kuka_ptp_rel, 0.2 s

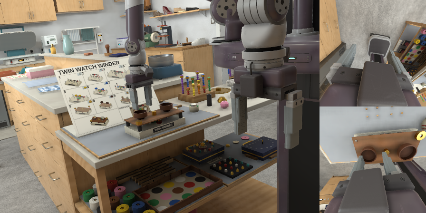R joints 52 48 5 120 -1 6 34, 267 -453 122, 0 -1 -100, -100 -7 0, 55. L joints -2 21 32 103 0 24 2, 405 175 195, 0 0 -100, 0 -100 0, 94. Torso joints 794. Base. Camera 842 469 401, -56 -79 -26, -79 60 -10

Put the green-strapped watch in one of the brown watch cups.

R: PTP_REL {A1 6.54, A2 -2.63, A3 1.43, A4 3.88, A5 -0.23, A6 -2.68, A7 -6.30}
R: GRIP(54.4)
